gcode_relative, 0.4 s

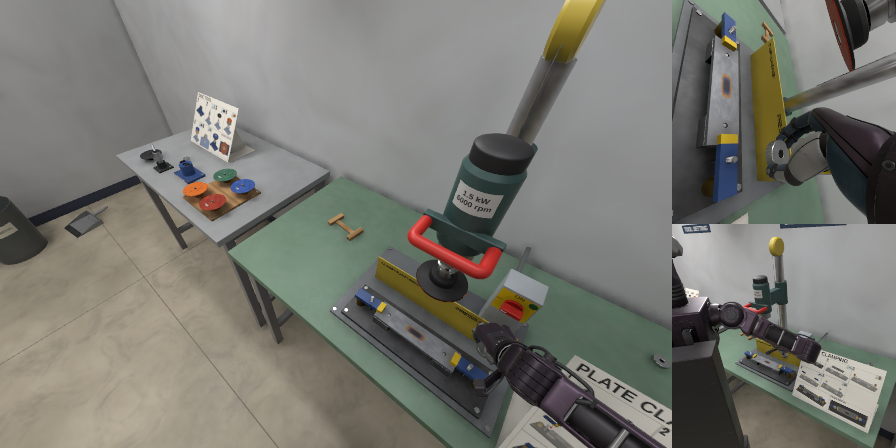R 350 -368 163, 6 -31 -95, 100 3 5, 29, tips 13 19 104, 20 61 106, 5 61 105, -8 34 48, -18 34 44. Base. Camera 131 -10 789, 72 -6 -69, -8 -100 0

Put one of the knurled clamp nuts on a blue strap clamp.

G91 G1 X-3.9 Y3.8 Z-40.0 A0.1 B1.9 C1.2 S14.4
